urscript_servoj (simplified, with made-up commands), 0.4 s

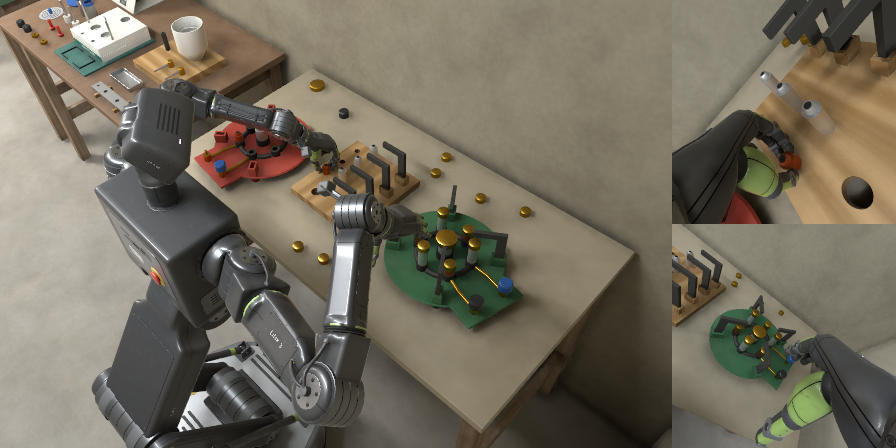R joints 62 108 -23 133 -76 82 -145, 298 -360 1154, 1 1 -100, 100 -1 1, 96, tips 15 -12 123, 21 106 124, 4 106 125, -13 107 122, -28 104 102. L joints 81 41 -97 97 51 -52 55, 554 134 865, 0 0 -100, -96 29 0, 19, tips 15 -29 124, 24 -64 125, 7 -62 126, -10 -40 66, -22 -39 59. Torso joints 409. Base. Camera -256 -847 2082, 42 50 -76, 72 -69 -6
right: servoj([1.0876, 1.8778, -0.3945, 2.3184, -1.3275, 1.4279, -2.5253])
right: rq_move(0)
right: set_thumb([0.015, -0.012, 0.123])
right: set_index([0.021, 0.106, 0.124])
right: set_middle([0.004, 0.106, 0.125])
right: set_ring([-0.013, 0.107, 0.122])
right: set_little([-0.028, 0.104, 0.102])
left: servoj([1.4075, 0.7122, -1.7001, 1.7007, 0.8850, -0.9056, 0.9559])
left: rq_move(203)
left: set_thumb([0.015, -0.029, 0.124])
left: set_index([0.024, -0.064, 0.125])
left: set_middle([0.007, -0.062, 0.126])
left: set_ring([-0.010, -0.040, 0.066])
left: set_little([-0.022, -0.039, 0.059])
set_torso([0.409])
set_base([0.000, 0.000, 0.0000])

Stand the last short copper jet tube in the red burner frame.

right: servoj([1.0872, 1.8773, -0.3928, 2.3178, -1.3268, 1.4292, -2.5253])
left: servoj([1.4222, 0.7103, -1.7213, 1.7022, 0.8879, -0.8968, 0.9677])
left: rq_move(250)
left: set_thumb([0.016, -0.041, 0.121])
left: set_index([0.023, -0.056, 0.123])
left: set_middle([0.006, -0.055, 0.123])
left: set_ring([-0.010, -0.040, 0.063])
left: set_little([-0.021, -0.039, 0.056])
set_base([0.000, 0.000, 0.0002])
